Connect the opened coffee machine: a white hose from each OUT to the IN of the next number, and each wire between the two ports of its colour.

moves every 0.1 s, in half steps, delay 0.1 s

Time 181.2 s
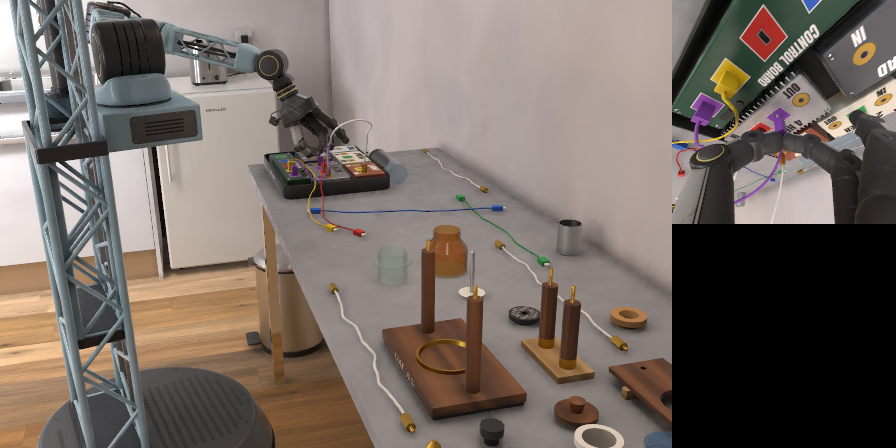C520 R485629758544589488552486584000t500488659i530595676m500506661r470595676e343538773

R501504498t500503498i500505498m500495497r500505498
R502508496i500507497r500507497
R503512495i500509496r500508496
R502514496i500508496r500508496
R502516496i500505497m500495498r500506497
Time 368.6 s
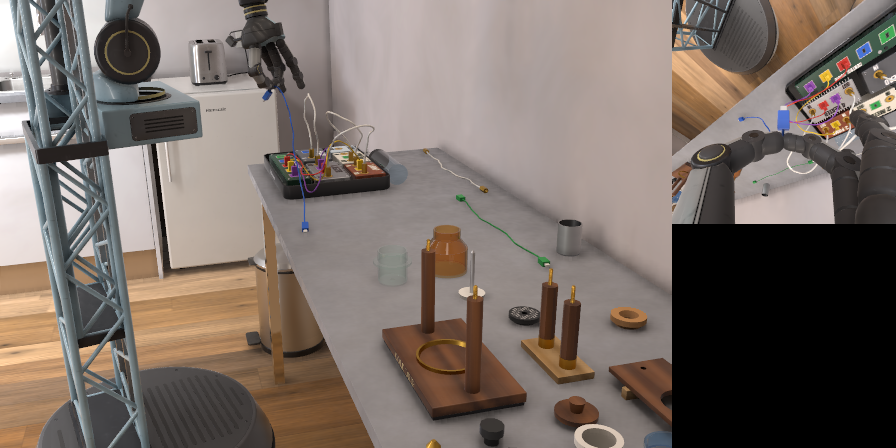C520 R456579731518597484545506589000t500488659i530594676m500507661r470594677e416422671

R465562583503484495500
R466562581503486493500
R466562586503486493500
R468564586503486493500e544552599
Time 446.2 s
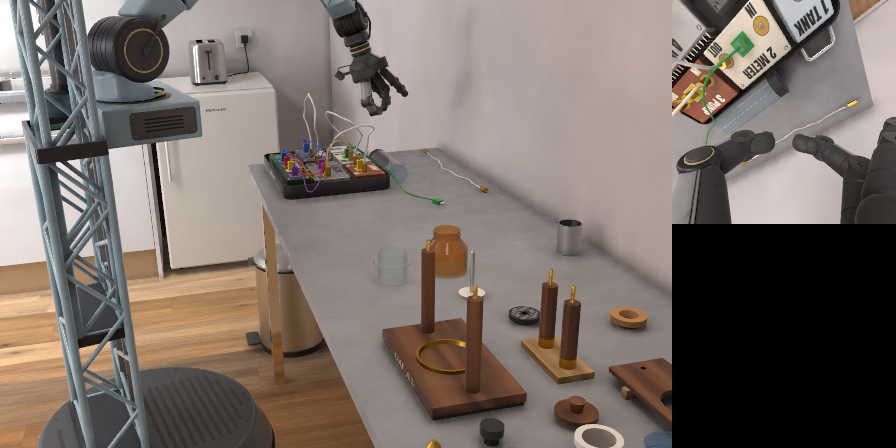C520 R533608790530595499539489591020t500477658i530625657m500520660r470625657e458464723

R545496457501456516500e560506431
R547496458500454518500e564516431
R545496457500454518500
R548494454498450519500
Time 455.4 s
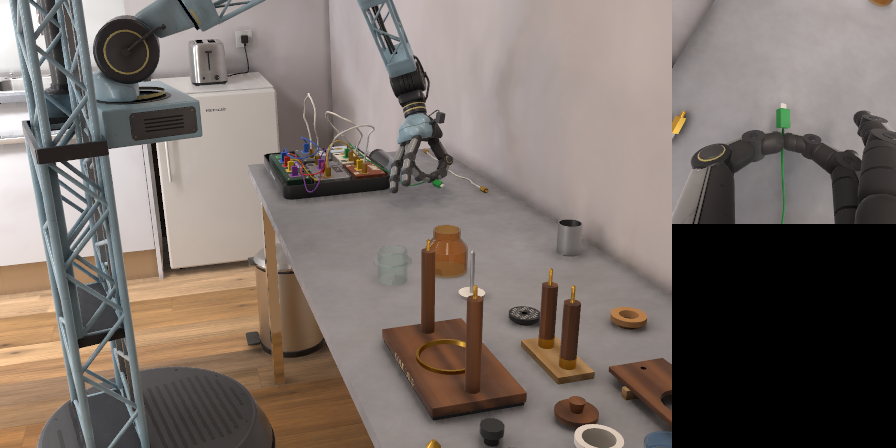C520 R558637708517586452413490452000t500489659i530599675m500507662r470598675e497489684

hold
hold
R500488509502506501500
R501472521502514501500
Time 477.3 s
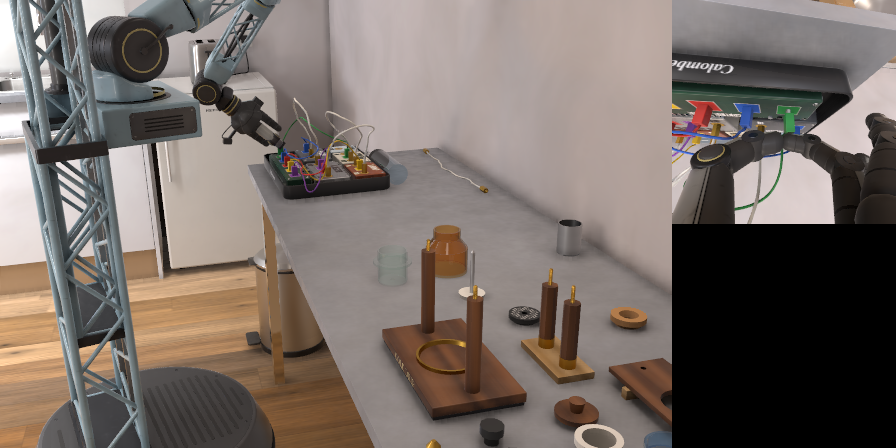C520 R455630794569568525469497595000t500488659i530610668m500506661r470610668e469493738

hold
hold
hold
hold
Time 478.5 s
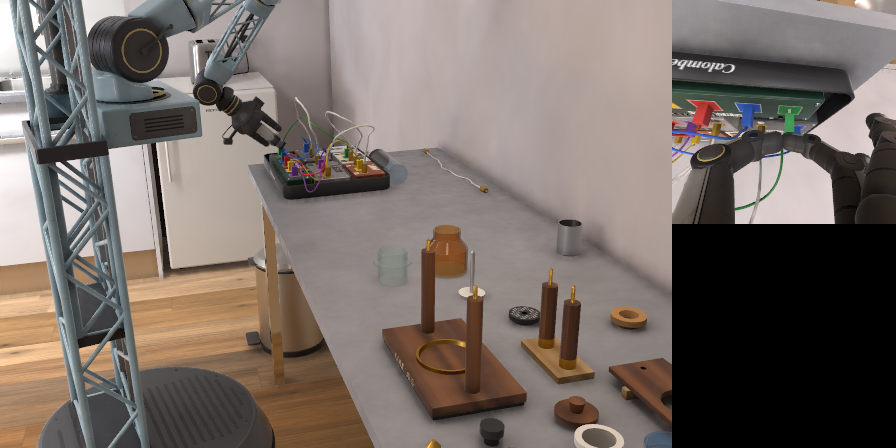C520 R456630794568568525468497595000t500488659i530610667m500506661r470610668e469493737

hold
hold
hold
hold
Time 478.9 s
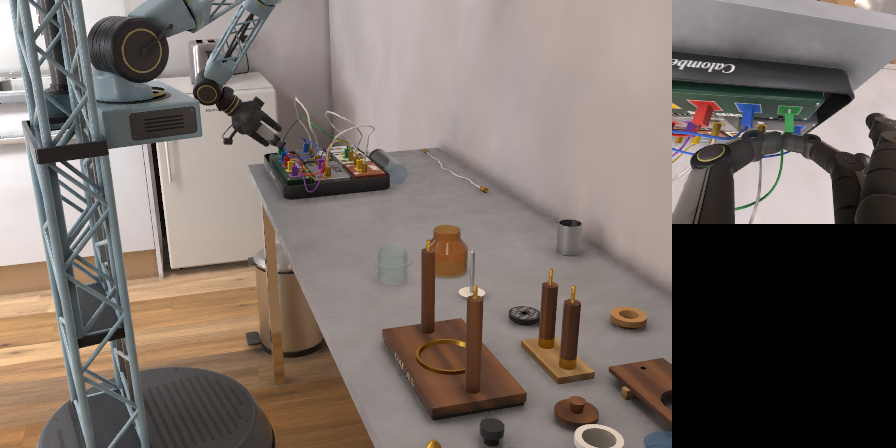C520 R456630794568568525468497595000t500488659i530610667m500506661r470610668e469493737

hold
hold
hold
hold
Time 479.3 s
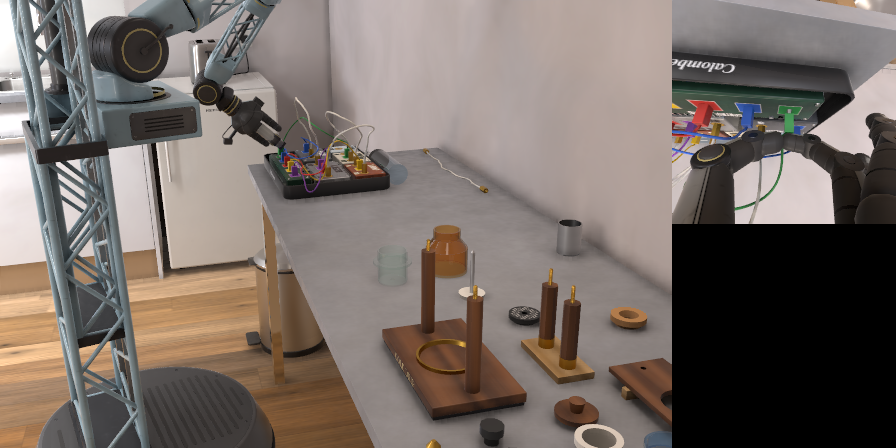C520 R456630794568568525468497595000t500488659i530610667m500506661r470610668e469493737

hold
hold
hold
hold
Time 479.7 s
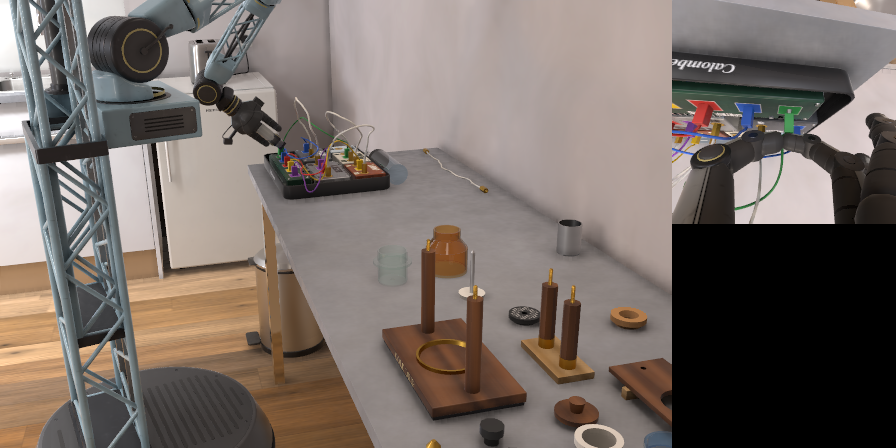C520 R456630794568568525468497595000t500488659i530610667m500506661r470610668e469493737

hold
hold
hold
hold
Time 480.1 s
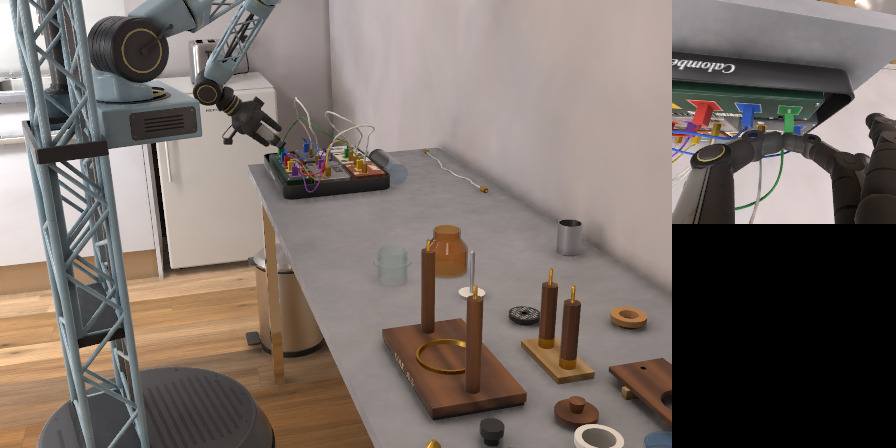C520 R456630794568568525468497595000t500488659i530610667m500506661r470610668e469493737

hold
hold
R499506502500504500500
R499506502500510500500
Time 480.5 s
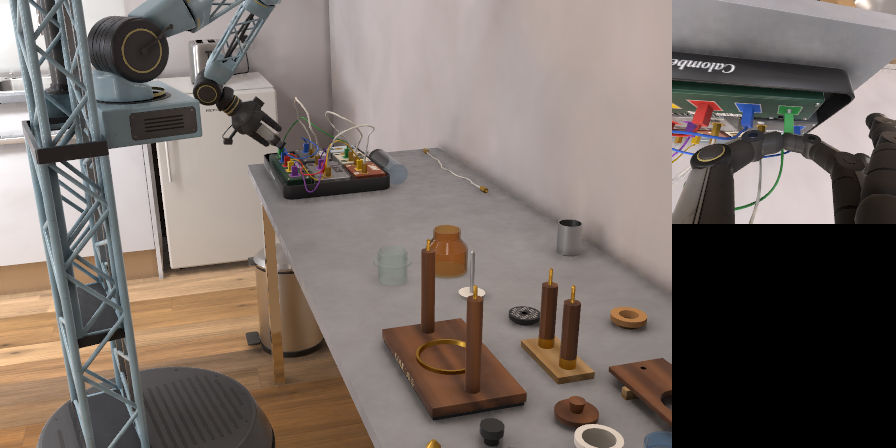C520 R456630794569568525468497595000t500488659i530610667m500506661r470610668e469493737

R499506502500514500500
R499506502500514500500
R499506502500514500500
R497506501500514500500
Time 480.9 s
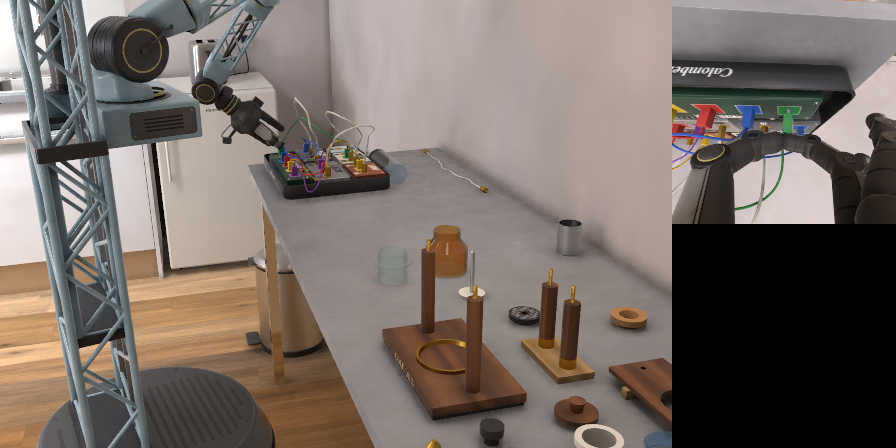C520 R455630794570568519477497597000t500488659i530610667m500506661r470610668e468494739

R499506502498512499500
hold
R500508500
hold
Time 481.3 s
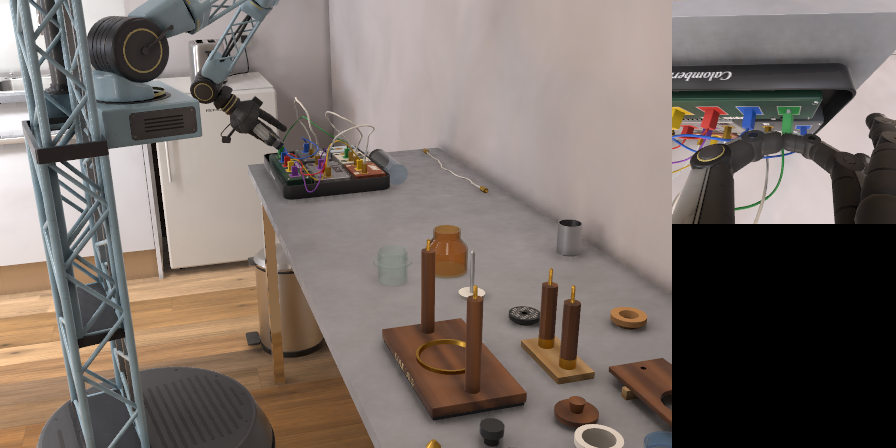C520 R455630794572568514483497599000t500488659i530610667m500506661r470610668e467495741

hold
hold
R500506500500502500500
R499508502500506500500
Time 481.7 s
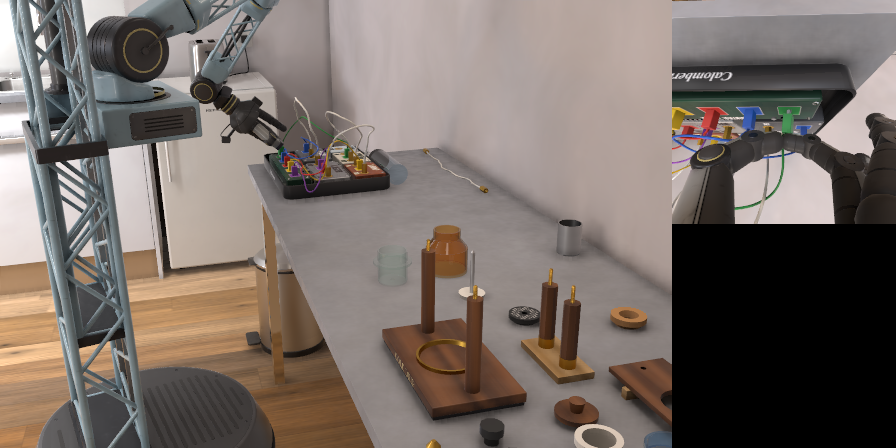C520 R455630794572568514484497599000t500488659i530610667m500506661r470610668e467495741

R498508504500512500500
R498508504500516500500
R499508502500516500500
R497508501500516500500
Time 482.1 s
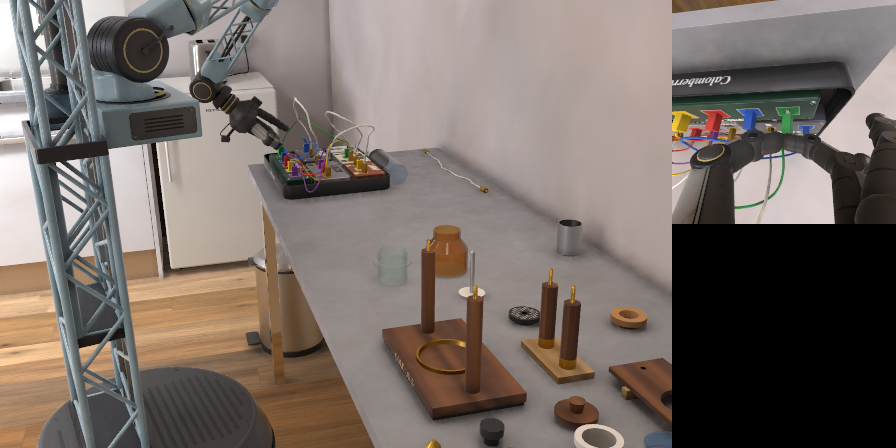C520 R455630794573568508492497600000t500488659i530610667m500506661r470610668e466496742

R497508501500516500500
R498508504500516500500
R501508503500514500500
hold
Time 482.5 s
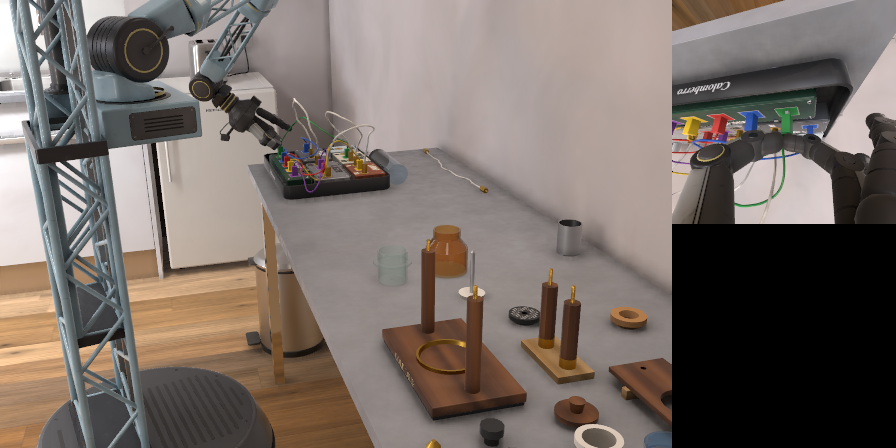C520 R454630794573568500503496600000t500488659i530610667m500506661r470610668e465498744

R500508500498504499500
hold
hold
R503508499
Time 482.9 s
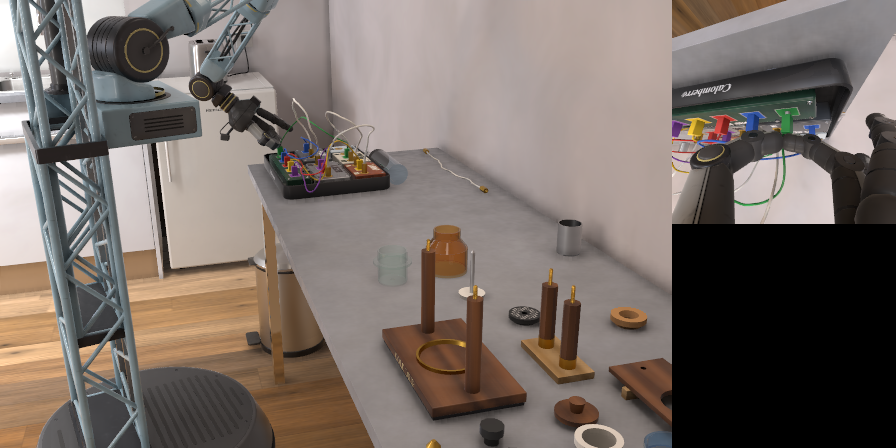C520 R454630794573568498506497600000t500488659i530610667m500506661r470610668e464499745

hold
R502510501
R504514502
R506518501
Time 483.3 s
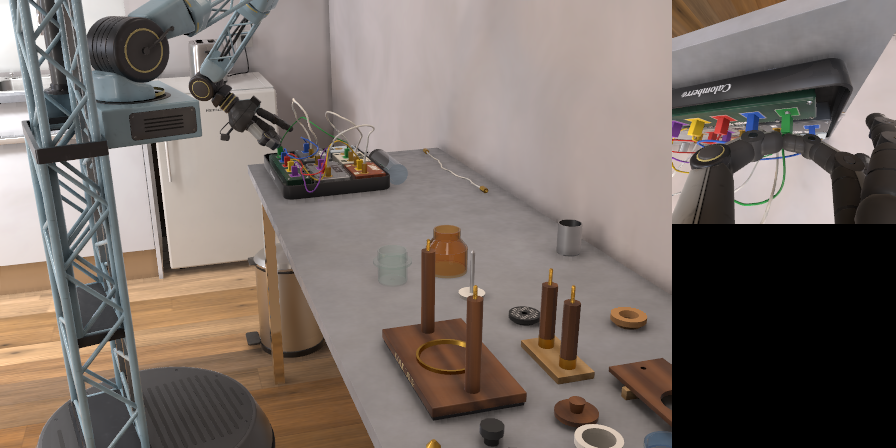C520 R454630794573568498506497600000t500488659i530610667m500506660r470610668e464499745

R506520501
R506522501
R506524501
R507526499m500496500
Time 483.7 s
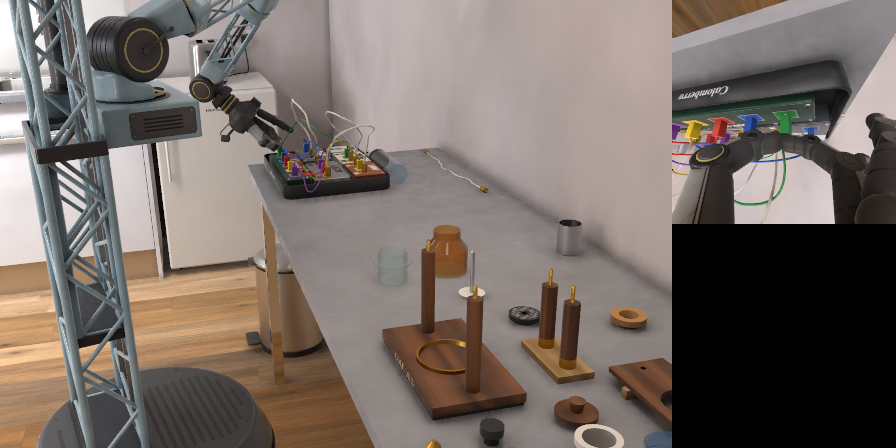C520 R454632795573568498506497600000t500487659i530610667m500505659r470610668e464500746

R505524498
R504528497
R501530498
R499502502500500500500
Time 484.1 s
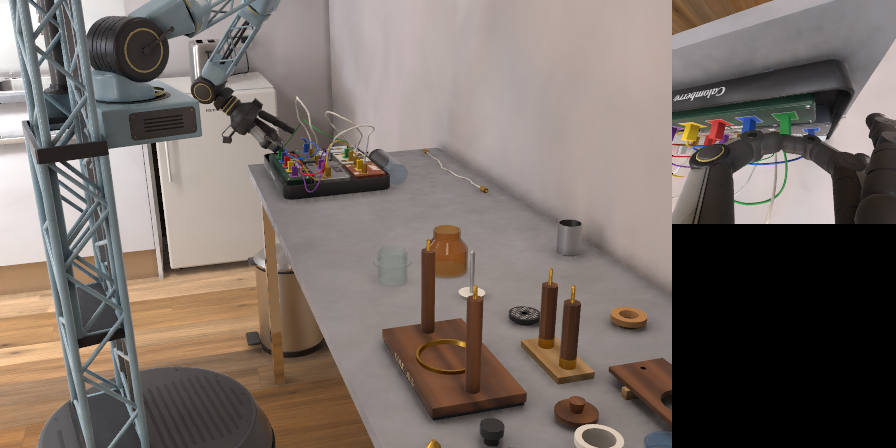C520 R455632795573568498506496600000t500487659i530610667m500505657r470610668e464501746

R498500499
R500504500498500499500
hold
hold
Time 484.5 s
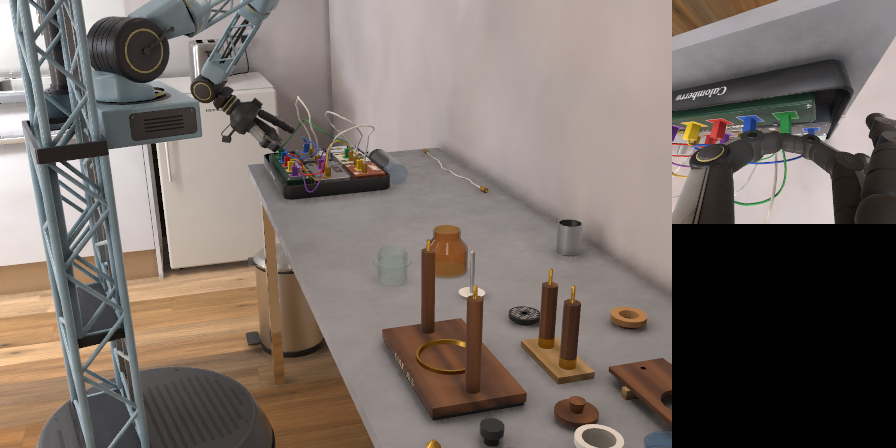C520 R455632795573568498506497600000t500487659i530610667m500505659r470610668e464500746

hold
R499500497
R499498497
R500496500
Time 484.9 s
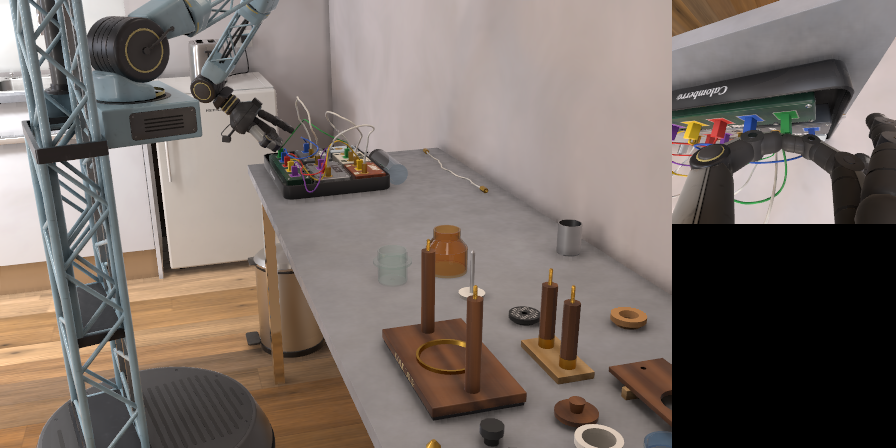C520 R455632795573568498506497600000t500487659i530610667m500505660r470610668e464500746

R502496501
R502496501
R500498500r500500499
hold
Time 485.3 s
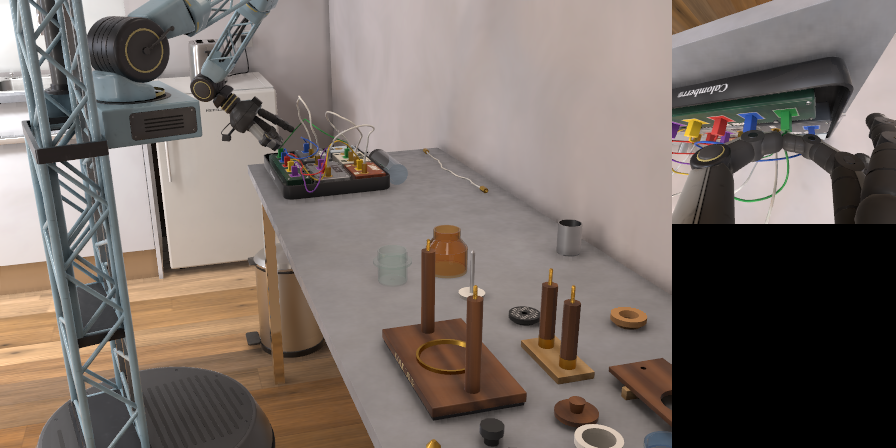C520 R455631795573568498506497600000t500487659i530610667m500506660r470610668e464499745

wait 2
Rr500501500
Rt500503498i500502500m500497499r500502499
Rt500498498i500506496m500504499r500507496
Rt500491500i500511492m500512500r500511492
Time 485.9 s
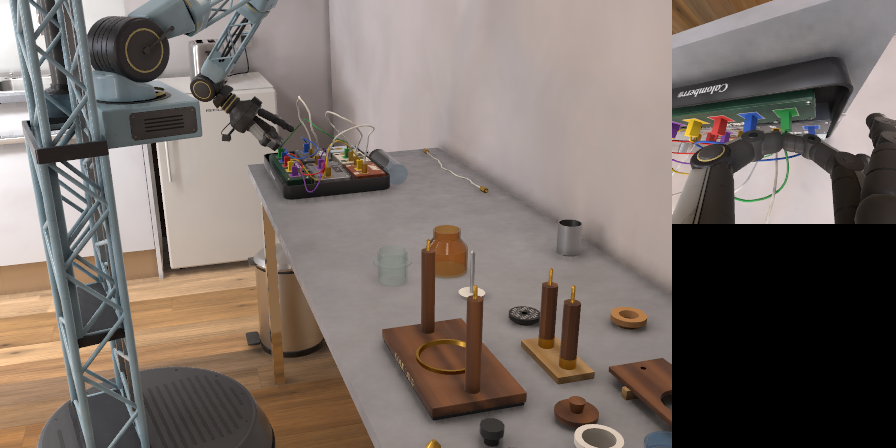C520 R455631795573568498506497600000t500488659i530611667m500506660r470611667e463499746

Rt500490500i500512491m500514500r500512491
Rt500492499
hold
Rt500498499
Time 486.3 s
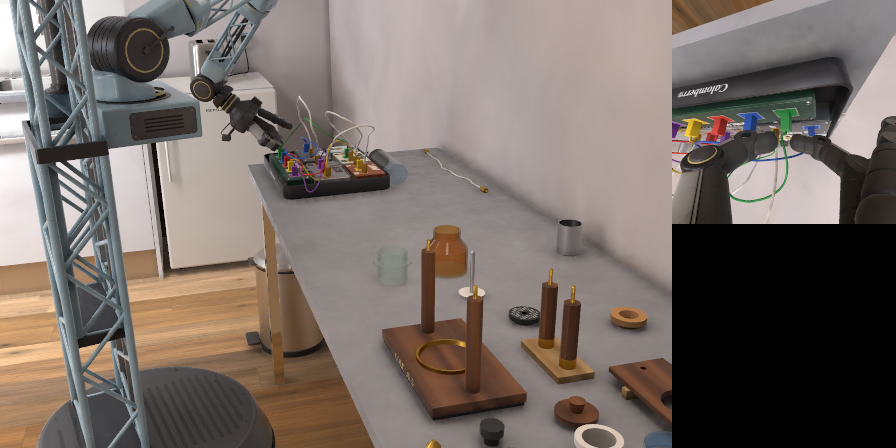C520 R455631795573568498506497600016t500479659i530624658m500519660r470623658e463499746

hold
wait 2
R489492499
R471480501e491492505
R458460504500502504500e490478497
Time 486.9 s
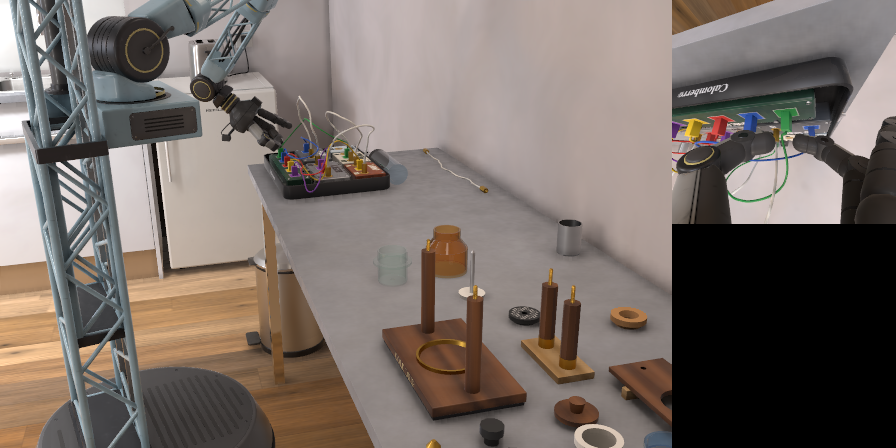C520 R454630795573568498506497600020t500477658i530624658m500521661r470624657e463498746

R463442504499510511500e497464483
R478416505502520519500e514446458
R494394508502532528500e530434432
R508376511505540536500e540430413
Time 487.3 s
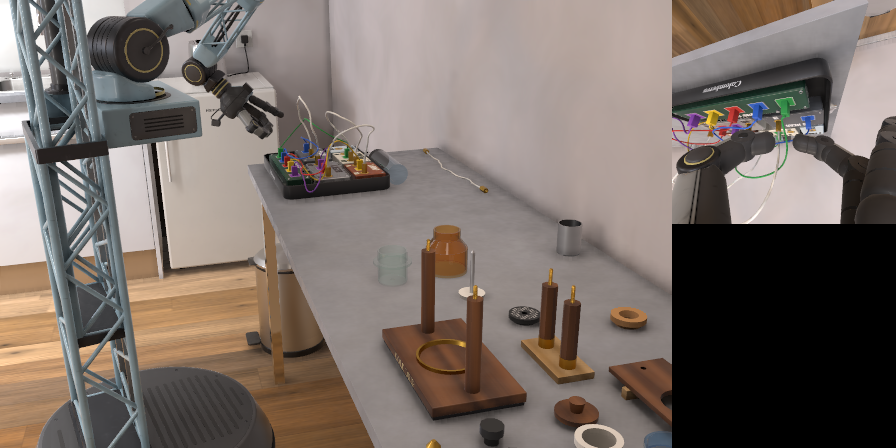C520 R447619796568573494513497599020t500477658i530624658m500521660r470624657e463491742

R514362513509546542500e546432400
R523362509513552542500e547442396
R539376501516560536500e546456398
R563404494517566530500e547472403
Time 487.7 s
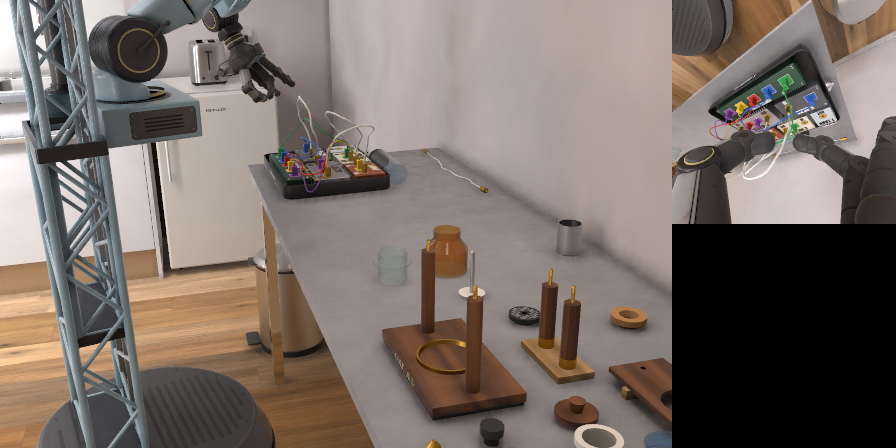C520 R448593797543589482543498590020t500477658i530624658m500521660r470624657e471477723

R582432486517570524500e544484408
R594454480517572519500e542490412
R597464478519572516500e537490413
R599464479521572512500e530486414
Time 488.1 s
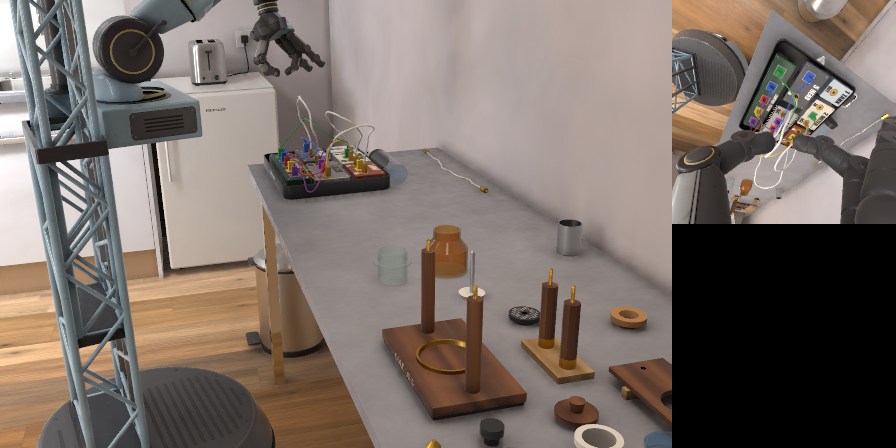C520 R463578795516597480580499560020t500477658i530624658m500521660r470624657e480473704

R598466476521572508500e522484413
R596466475522572504500e514480416
R593466476523570502500e506474418
R593468473522570500500e497470423
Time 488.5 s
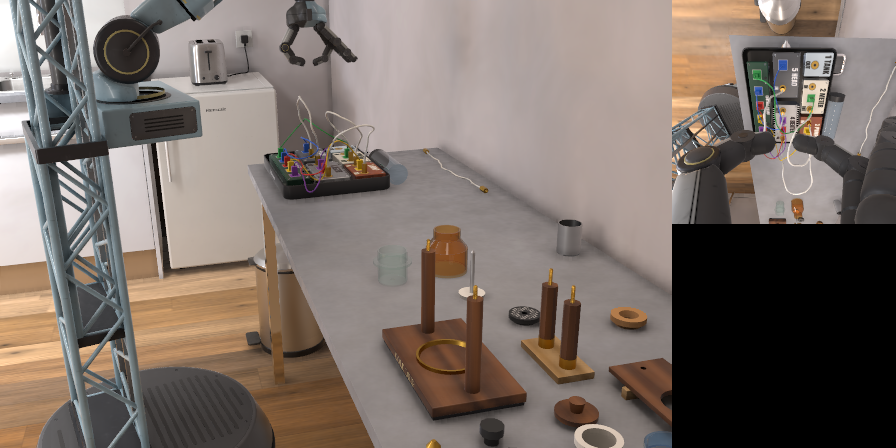C520 R482571790502600490599500513020t500477658i530624658m500521660r470624657e485470686

R593474471522570495500e490466429
R593482467521572492500e484464437
R591490459519572489500e476460444
R589504452516570485500e470460457
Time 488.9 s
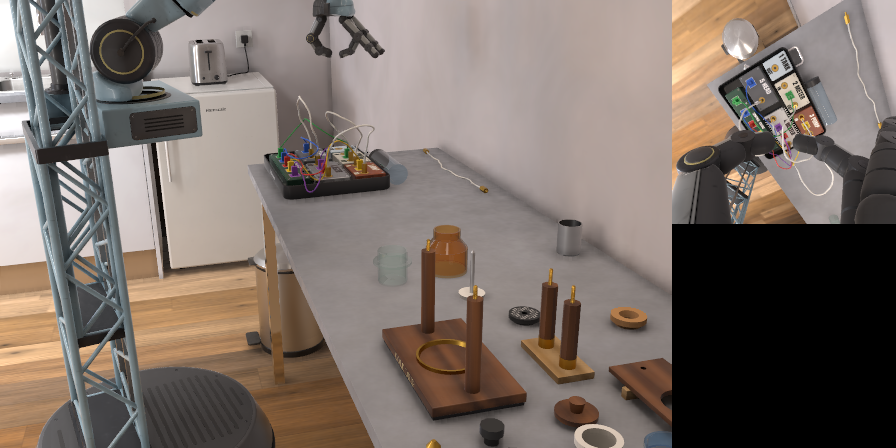C520 R501565785503600505593500462020t500477658i530624658m500521660r470624657e483463672

R588514447514570485500e465458470
R590522441510572483500e465460485
R589526438507572481500e468466502
R589528438505572480500e471472519
